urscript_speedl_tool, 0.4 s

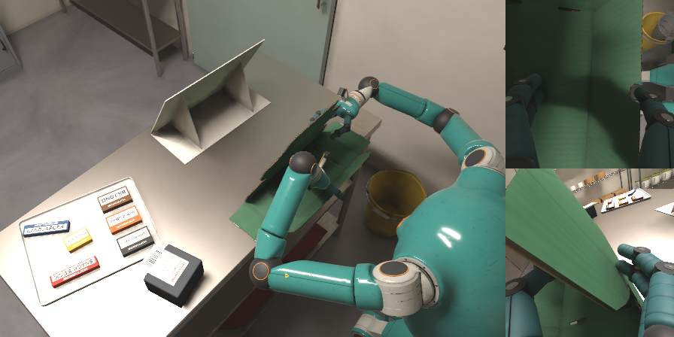R 228 1039 955, -70 18 -69, -63 30 72, 69, tips 0 -44 146, 12 43 146, -12 42 147. L 225 1127 798, 38 87 30, 75 -10 -66, 120, tips 0 68 147, 12 -68 148, -12 -70 147. Base. Camera 1158, 0 79 61, 100 0 0

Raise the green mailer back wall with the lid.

speedl(in_tool([0.054, 0.085, 0.001, -0.01, -0.01, 0.67]), a=5) # right
rq_move(120) # right
set_thumb([0.000, 0.000, 0.000]) # right
set_index([0.000, 0.000, 0.000]) # right
set_middle([0.000, 0.000, 0.001]) # right
speedl(in_tool([-0.003, -0.005, 0.004, 0.04, 0.00, 0.04]), a=5) # left
rq_move(129) # left
set_thumb([0.000, -0.073, 0.001]) # left
set_index([0.000, 0.057, 0.007]) # left
set_middle([0.000, 0.056, 0.007]) # left
set_base([0.000, 0.000, 0.000])
